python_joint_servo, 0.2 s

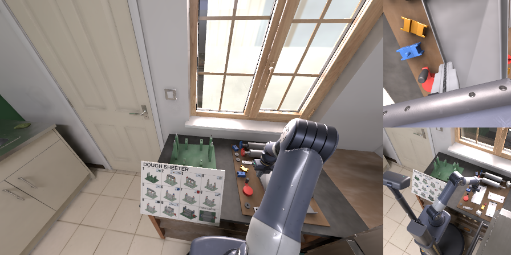R joints 24 51 83 0 47 -28, 504 -199 94, 0 0 -100, 6 -100 0, 2. Torso joints 559. Base. Camera 28 161 798, 78 8 -61, 10 -99 0
arm.servo_j([0.424, 0.882, 1.441, 0.005, 0.820, -0.483])
arm.gripper.move(0.002)
torso.move(0.559)
base.move(0.000, 0.000, 0.000)

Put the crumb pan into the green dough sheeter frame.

arm.servo_j([0.383, 0.801, 1.392, 0.001, 0.956, -0.516])
arm.gripper.move(0.000)
